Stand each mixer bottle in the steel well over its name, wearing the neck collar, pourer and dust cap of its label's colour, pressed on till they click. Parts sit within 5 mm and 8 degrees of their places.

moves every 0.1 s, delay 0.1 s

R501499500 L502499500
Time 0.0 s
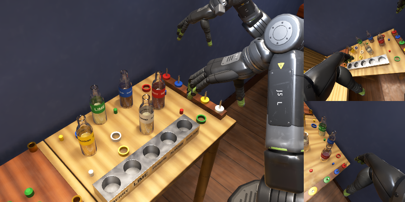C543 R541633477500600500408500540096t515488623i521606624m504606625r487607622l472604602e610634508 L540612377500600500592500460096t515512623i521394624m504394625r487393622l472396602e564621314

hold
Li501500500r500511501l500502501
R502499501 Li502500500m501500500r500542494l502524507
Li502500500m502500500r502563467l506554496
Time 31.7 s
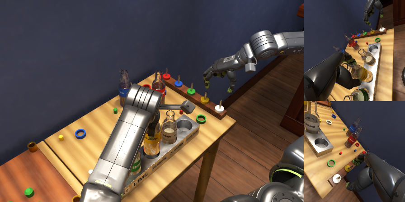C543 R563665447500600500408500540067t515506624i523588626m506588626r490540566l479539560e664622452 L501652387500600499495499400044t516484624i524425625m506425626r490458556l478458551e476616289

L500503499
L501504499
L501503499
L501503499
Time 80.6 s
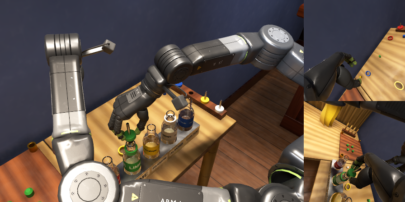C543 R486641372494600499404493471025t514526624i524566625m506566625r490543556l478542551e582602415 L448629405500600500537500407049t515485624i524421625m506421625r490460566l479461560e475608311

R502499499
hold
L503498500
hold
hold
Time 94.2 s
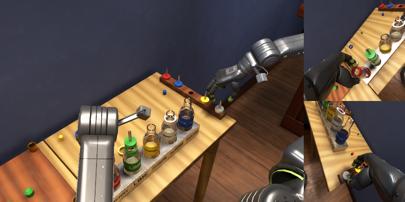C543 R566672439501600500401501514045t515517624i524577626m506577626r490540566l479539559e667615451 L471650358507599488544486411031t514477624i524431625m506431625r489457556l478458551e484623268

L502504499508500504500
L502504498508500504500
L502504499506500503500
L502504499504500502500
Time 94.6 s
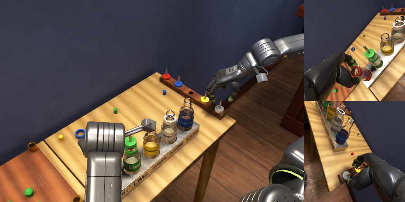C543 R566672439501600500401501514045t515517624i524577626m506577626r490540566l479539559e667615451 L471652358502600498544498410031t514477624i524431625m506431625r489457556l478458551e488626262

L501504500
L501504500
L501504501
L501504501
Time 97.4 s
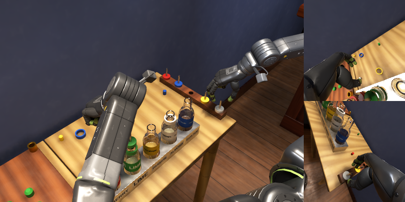C543 R566672439501600500401501514045t515517624i524577626m506577626r490540566l479539559e667615451 L469647387500600500580500440049t515485625i524421626m506421625r490460564l479461559e475613295

L499518534500480501500
L499518533500480500500
L498517533501481500500
L498517533500481501500e503499547
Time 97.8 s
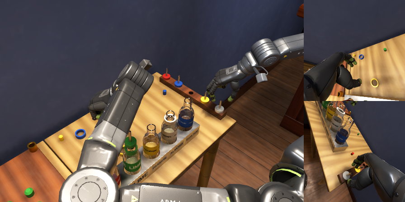C543 R566672440501600500401501514045t515517624i524577626m506577626r490540566l479539559e667615451 L468655401501600500594499465049t515485625i524421626m506421625r490460566l479461559e474612314

L499517532500480501500e507498550
L498516533500480501500
L498517534500481501500
L498520535500481500500
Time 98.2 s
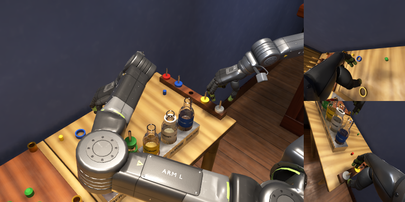C543 R566672440501600500401501514045t515517624i524577626m506577626r490540566l479539559e667614451 L467663415500600499600500493049t515485625i524421626m506421625r490460566l479461559e478613335

L498519537501481500500
L497520539501480501500
L497521540500481501500
L498521536500484501500
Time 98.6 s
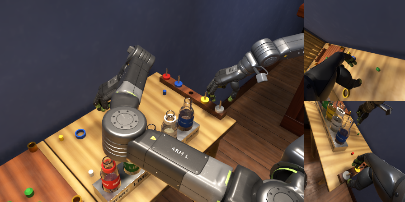C543 R566672440501600500401501514045t515517624i524577626m506577626r490540566l479539559e667614451 L466672431500600500598500521049t515485625i524421626m506421625r490460566l479461559e489619357

L498521533500487501500
L498520524501490501500
L499519515501493501500
L499514506501496501500
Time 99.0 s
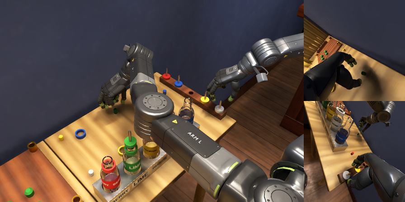C543 R566672440501600500401501514045t515517624i524577626m506577626r490540566l479539559e667614451 L465681442500600499593500536049t515485625i524421626m506421625r490460566l479461559e504626373

hold
hold
L499498498500500500500
hold
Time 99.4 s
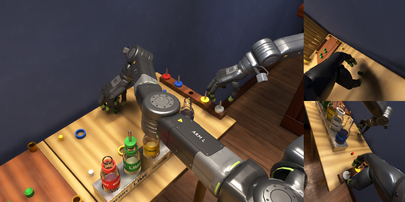C543 R566672440501600500401501514045t515517624i524577626m506577626r490540566l479539559e667614451 L465683443500600500593501537049t515485625i524421626m506421625r490460566l479461559e506627375

hold
hold
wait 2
L499499497
hold
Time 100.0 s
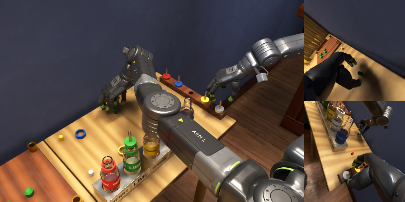C543 R566672440501600500401501514045t515517624i524577626m506577626r490540566l479539559e667614451 L465683443500600500593500537049t515485625i524421626m506421625r490460566l479461559e506627375

hold
hold
L500504499t500496500i500504500m500503500
L500510499t500491500i500510500m500509500
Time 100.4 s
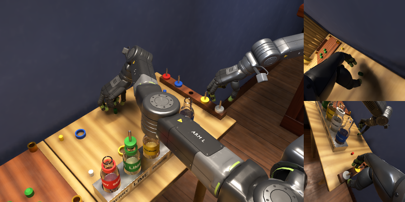C543 R566672440501600500401501514045t515517624i524577626m506577626r490540566l479539559e667614451 L465683443500600500593500537048t515485625i524422626m506422625r490460566l479461559e506627375

L501513499t500497500i500502500m500501500
L500512498501501500500t500492499i500504499m500503499r500500499l500500499
L500510498t500497500i500504500m500504500r500500501l501500500
L500506498t500496500m500505500
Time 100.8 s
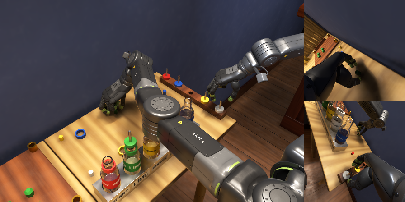C543 R566672440501600500401501514045t515517624i524577626m506577626r490540566l479539559e667614451 L465689443500600500593500536033t515477624i524429625m506428625r490460565l479461559e506630374

L501502499t500498500m500504500r500500501l500500501
Lt500495499i500502499
Lt500489498i499505499m500504499r500500497l500500498
L500499498t500499500i500501500m500501500r500499500l501500500
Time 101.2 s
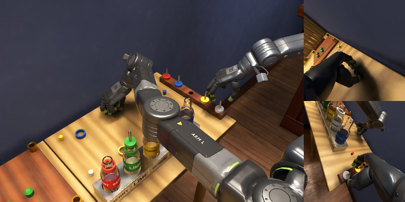C543 R566672440501600500401501514045t515517624i524577626m506577626r490540566l479539559e667614451 L465690443500600500593500536023t515471624i524434625m506432625r490460566l478461559e506631375

Li500500501m500501501
L501500499t500500501i500503500m500503501r500500501l500500501
L502501499i500505500m500504500
Lt500496500i500506500m500505500e501499503
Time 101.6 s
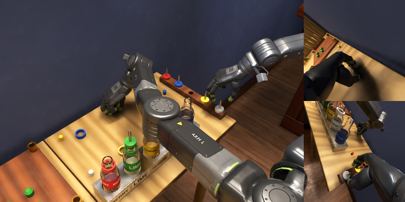C543 R566672440501600500401501514045t515517624i524577626m506577626r490540566l479539559e667614451 L465690443500600500593500536019t515470624i523437625m506435625r490460566l479461559e507631375

L501499499t500496500i500505500m500505500
L500498499t500496500i500505500m500505500
Li500506500m500505500
Lt500496500i500505500m500505500
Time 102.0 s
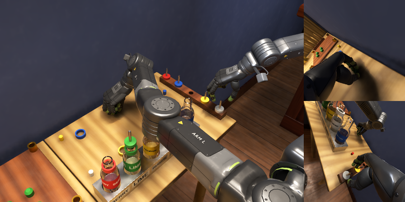C543 R566672440501600500401501514045t515517624i524577626m506577626r490540566l479539559e667615451 L465690443500600500593500536009t515466624i524443626m506441626r490460566l479461559e507630375

L500497498t500501500i500505500m500505500
L501487497500501500500t500497499i500503499m500502499
L501475494500503500500t501489497i499505498m500503498r500500498l500500499
L503466486500506500500t502482494i498506497m500505496r500500497l501500497
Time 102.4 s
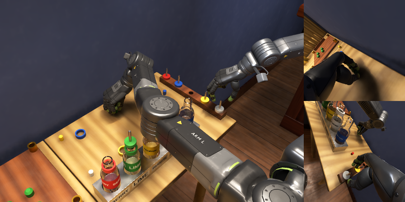C543 R566672440501600500401501514045t515517624i524577626m506577626r490540566l479539559e667615451 L466685442500600500594500535007t515467624i524446626m506443625r490460565l479461559e504628373

L506464477500508500500t502481493i498507496m500507496r500500497
L509462469500511500500i498509496m499508496r500500497l501499497e464472461
L511463462499514500500t502484494i498510496m499509496r500500497e466473455
L513465457499516500500r500500497l500500498
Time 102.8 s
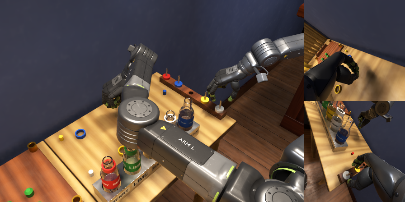C543 R566672440501600500401501514045t515517624i524577626m506577626r490540566l479539559e667615451 L469671431499600500598501520004t515463624i524445625m506443625r490460561l479460556e489617357

L514465456500517500500t502485495r500500497l500500498
L514467455499518500500
L514467456499519500500r500499497l500499498
Re498500500 L513468456499519500500e487486448
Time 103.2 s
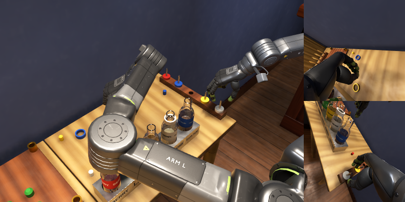C543 R566672440501600500401501514045t515517624i524577626m506577626r490540566l479539559e667615451 L474657413497600501600503495004t515464624i524446625m506444625r490460558l479460553e479611335

L513468456500519500500e491486448
L514467456500519500500r500499499l500499498e494490448
L515467456500519501500
L514467456499517501500
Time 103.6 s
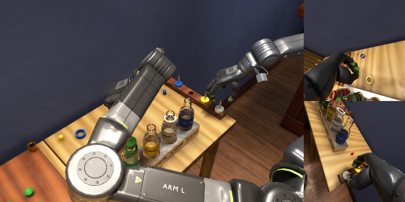C543 R566672439501600500401501514045t515517624i524577626m506577626r490540566l479539559e667615451 L479644395496600502595504468004t515464624i524446625m506444625r490459557l478459551e475607313

L514466455499516500500r499499499
L513469457499514500500
L513473460500512500500
L511483469500509500500
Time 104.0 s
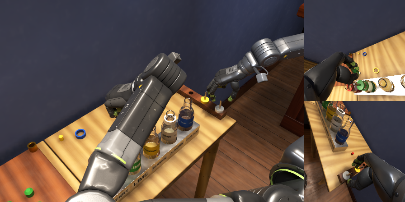C543 R566672439501600500401501514045t515517624i524577626m506577626r490540566l479539559e667615451 L484632377495600503587505450004t515464624i524446625m506444625r490458556l478458551e476608295

L507495480500506499500
L503502490
hold
L501501500499500500500
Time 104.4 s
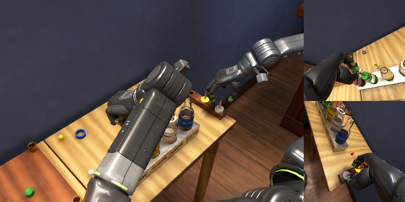C543 R566672439501600500401501514045t515517624i524577626m506577626r490540566l479539559e667615451 L486631371496600503584505446004t515464624i524446625m506444625r490458556l478458551e477610288

hold
hold
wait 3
L502499500
hold
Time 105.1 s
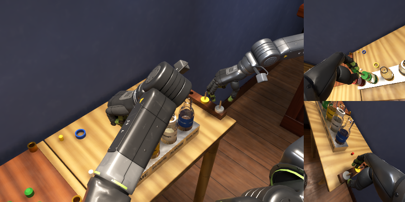C543 R566672439501600500401501514045t515517624i524577626m506577626r490540566l479539559e667615451 L486631372496600503584505446004t515464624i524446625m506444625r490458556l478458551e477610289

hold
hold
R501501500 L501499500
R501503500
R501504500 L501500500501500500500
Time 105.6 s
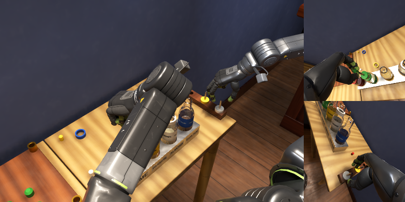C543 R566672439501600500401501514045t515517624i524577626m506577626r490540566l479539559e667615451 L486631372496600503584505446004t515464624i524446625m506444625r490458556l478458551e477610289

R501504500 L501501500
R500505500500500501500 Lt503483494i497510496r500499500
R500505501 L501500500
R501504501 L501500500
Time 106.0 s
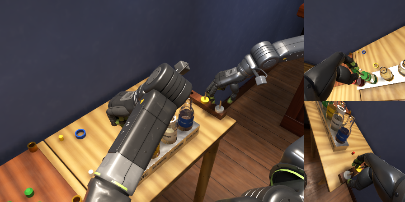C543 R566675440500600500401500514045t515517624i524577626m506577626r490540566l479539559e667617451 L486632372496600503584505446004t515464624i524446625m506444625r490457556l478458551e477610289

R501504501 L501501500501500499500
R501505500
R501505500 L501500500
R501505499 L501500500
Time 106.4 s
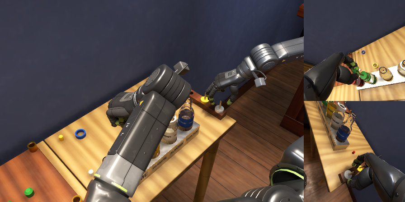C543 R566677440500600500401500514045t515517624i524577626m506577626r490540566l479539559e667618451 L486633372497600504584505446004t515464624i524445625m506444625r490457556l478458551e477611288

R501505500 L502501500
R500505500 L502501500501500500500
R500504500
R501504499 L500500500
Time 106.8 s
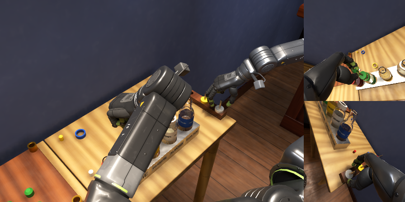C543 R566679440500600500401500514045t515517624i524577626m506577626r490540566l479539559e666619451 L486633372497600505584505446004t515464624i524445625m506444625r490457556l478458551e477611288

R501505499 L500500500
R501505500 L501502500
R501505500 L501503499
R501504500 L501504499
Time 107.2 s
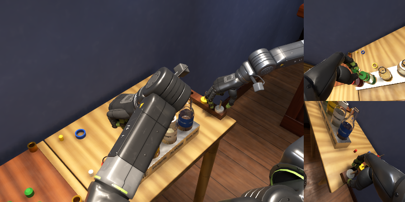C543 R566681440500600500401500514045t515517624i524577626m506577626r490540566l479539559e666620451 L486634372497600505584505446004t515464624i524445625m506444625r490457556l478458551e477611287

R501505500 L501504500
R501505500 L501504500
R501505500 L501504500
R500503500 L501504500
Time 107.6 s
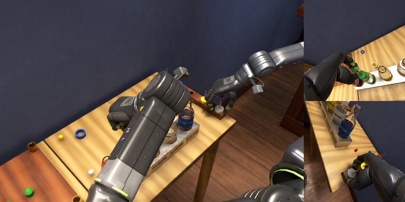C543 R566684440500600500401500514045t515517624i524577626m506577626r490540566l479539559e666621451 L486636372497600505584505446004t515464624i524445625m506444625r490457556l478458551e477612287

Re498497500 L501504500
L501504500
L501504500
R501500500501501500500 L501504500
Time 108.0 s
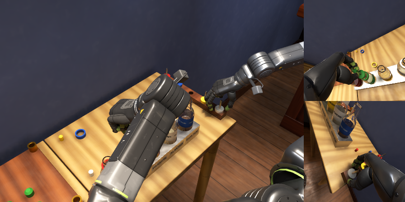C543 R566684440500600500401500514045t515517624i524577626m506577626r490540566l479539559e666621451 L486638372497600505584505446004t515464624i524446625m506444625r490457556l478458551e477613286

R501499500 L501504500
R501499500500500500500 L501506500
R500499500500500500500 L500499500500500500500m500507497
hold
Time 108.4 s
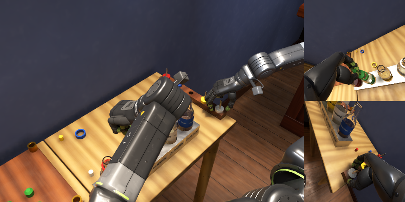C543 R566684440500600500401500515045t515517624i524577626m506577626r490540566l479539559e666621451 L486639372497600506584506446004t515464624i524446625m506444625r490457556l478458551e477613286

hold
hold
L502499500
hold
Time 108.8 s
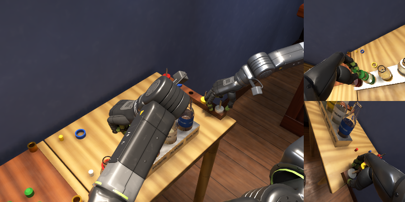C543 R566684440500600501401500515045t515517624i524577626m506577626r490540566l479539559e666621451 L486639372497600506584506446005t515464624i524445625m506444625r490457556l478458551e477613286

R501500500
Rt500502500i500498500m500498500 Lt502486495i498509497m500506497
Rt500507500i500492500m500492500 L501499500499500500500t501494498i499504499m500503499
R501500500t500512500i500488500m500487500 L501498500t500501500i500499500m500499500
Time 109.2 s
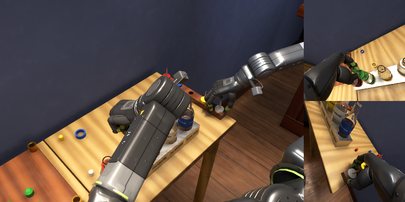C543 R566684440500600501401500515040t515519624i524574626m506574626r490540566l479539559e666621451 L486639372497600505584505446005t515464624i524445626m506443625r490457556l478458551e477613287

Rt500511500i500487500m500487500 Lt500501500
Rt500505500i500491500 L501498500t500501500i500498500m500498500
R501501500t501507498i499498499m500498498r500500499 L501489500500502500500t500502500i500498500m500498500
Rt502517495i499495497m500495496r500500497l500500498 L501477500500504500500t500504500i500495500m500495500
